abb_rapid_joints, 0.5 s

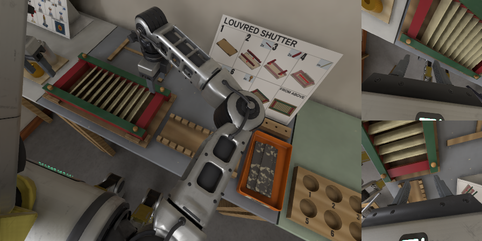R joints 93 17 -81 84 -88 100 -18, 470 -39 1022, 1 0 -100, 100 -10 1, 60. L joints 78 73 -58 119 98 -110 55, 354 322 1043, 0 0 -100, 16 -99 0, 60. Torso joints 406. Base. Camera 127 -220 1486, 45 11 -89, 34 -94 6
T_ROB_R: MoveAbsJ [93.1,17.3,-80.8,83.8,-88.4,100.0,-17.5], vmax, fine, tool0;
T_ROB_R: g_MoveTo 60.4;
T_ROB_L: MoveAbsJ [78.3,73.3,-57.5,118.8,97.6,-110.0,55.2], vmax, fine, tool0;
T_ROB_L: g_MoveTo 59.8;
Set_torso [406.2];
Set_base [0.0,0.0,0.0];

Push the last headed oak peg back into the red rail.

T_ROB_R: MoveAbsJ [98.6,22.0,-81.2,96.4,-80.6,100.8,-8.3], vmax, fine, tool0;
T_ROB_L: MoveAbsJ [78.5,73.2,-57.4,118.7,97.8,-110.3,55.3], vmax, fine, tool0;
Set_torso [404.2];
